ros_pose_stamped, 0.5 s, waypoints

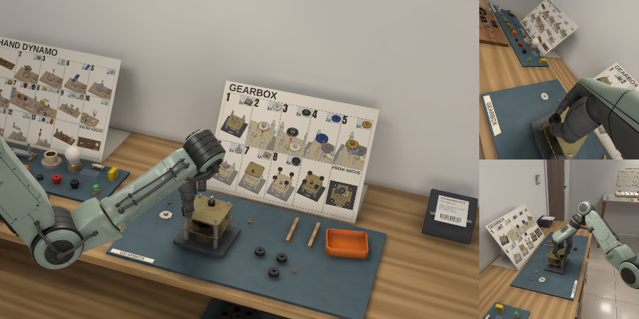R 490 -303 982, 2 -1 -100, 90 43 2, 9, tips 20 37 148, 21 77 150, 8 54 75, -13 52 67. Camera -777 -711 1944, 83 19 -53, 25 -97 4
pose: {position: {x: 0.4897, y: -0.3031, z: 0.9824}, orientation: {x: 0.535, y: 0.845, z: 0.003, w: 0.010}}
gripper: {position: 0.0095}
thumb: {thumb_x: 0.0204, thumb_y: 0.0371, thumb_z: 0.1484}
index: {index_x: 0.0209, index_y: 0.0769, index_z: 0.1502}
middle: {middle_x: 0.0080, middle_y: 0.0543, middle_z: 0.0753}
ring: {ring_x: -0.0134, ring_y: 0.0521, ring_z: 0.0671}

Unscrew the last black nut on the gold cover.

pose: {position: {x: 0.4890, y: -0.3034, z: 0.9818}, orientation: {x: 0.655, y: 0.756, z: 0.006, w: 0.004}}
gripper: {position: 0.0132}
thumb: {thumb_x: 0.0204, thumb_y: 0.0339, thumb_z: 0.1486}
index: {index_x: 0.0205, index_y: 0.0798, index_z: 0.1498}
middle: {middle_x: 0.0080, middle_y: 0.0539, middle_z: 0.0755}
ring: {ring_x: -0.0133, ring_y: 0.0522, ring_z: 0.0671}
